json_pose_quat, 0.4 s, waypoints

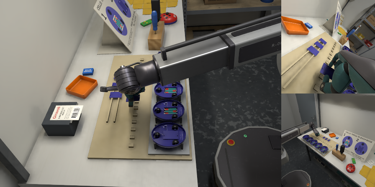R 708 93 67, 1 0 -100, 0 -100 0, 10, tips 17 26 104, 18 69 105, 7 32 73, -8 29 66, -17 31 58. Base. Camera 546 790 778, 13 -71 -69, -99 -8 -10
{"arm": {"position": [0.708, 0.093, 0.067], "rotation": [0.001, 1.000, 0.001, 0.006], "gripper": 0.010, "thumb": [0.017, 0.026, 0.104], "index": [0.018, 0.069, 0.105], "middle": [0.007, 0.032, 0.073], "ring": [-0.008, 0.029, 0.066], "little": [-0.017, 0.031, 0.058]}, "base": [0.000, 0.000, 0.000]}

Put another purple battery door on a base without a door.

{"arm": {"position": [0.589, 0.110, 0.078], "rotation": [0.001, 1.000, 0.001, 0.000], "gripper": 0.000, "thumb": [0.017, 0.030, 0.102], "index": [0.018, 0.064, 0.103], "ring": [-0.008, 0.029, 0.065], "little": [-0.017, 0.031, 0.059]}}
